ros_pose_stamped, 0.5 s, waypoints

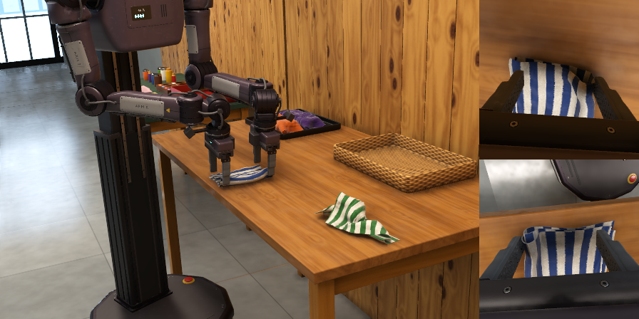R 333 52 32, -10 3 -99, -94 32 10, 88. L 383 187 34, -14 5 -99, 94 -31 -15, 83. Base. Camera 1588 -969 588, -72 63 -30, 67 74 -6
right_pose: {position: {x: 0.3329, y: 0.0516, z: 0.0322}, orientation: {x: 0.583, y: -0.811, z: -0.041, w: 0.031}}
right_gripper: {position: 0.0881}
left_pose: {position: {x: 0.3832, y: 0.1871, z: 0.0337}, orientation: {x: -0.810, y: -0.582, z: 0.045, w: 0.062}}
left_gripper: {position: 0.0834}
base: {forward: 0.0000, left: 0.0000, turn_left: 0.000}

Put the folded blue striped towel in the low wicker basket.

right_pose: {position: {x: 0.3488, y: 0.0452, z: 0.0262}, orientation: {x: 0.584, y: -0.811, z: -0.026, w: 0.020}}
right_gripper: {position: 0.0702}
left_pose: {position: {x: 0.3976, y: 0.1821, z: 0.0277}, orientation: {x: -0.811, y: -0.583, z: 0.028, w: 0.038}}
left_gripper: {position: 0.0714}
base: {forward: 0.0000, left: 0.0002, turn_left: 0.000}
